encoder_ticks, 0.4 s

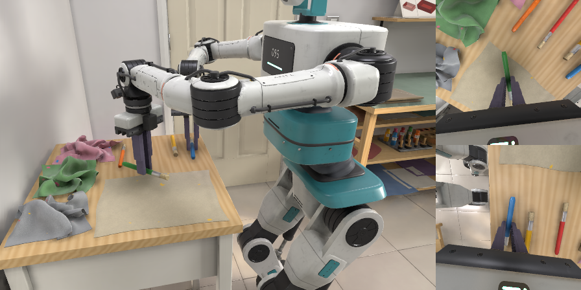R joints 77 55 -88 128 -101 88 -11, 345 -200 816, 0 0 -100, 100 -10 0, 15. L joints 86 8 -87 73 85 -90 24, 503 -2 853, 0 0 -100, -67 -74 0, 14. Torso joints 309. Base. Camera 471 789 1270, -19 -89 -41, -98 21 0
2924,2670,1045,3505,894,3045,1923,15,3021,2137,1053,2883,3016,1020,2317,14,309,0,0,2048

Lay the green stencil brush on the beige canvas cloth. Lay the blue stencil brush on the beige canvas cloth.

2924,2670,1045,3505,894,3045,1923,10,3014,2217,1054,2988,3016,1015,2142,9,309,0,0,2048
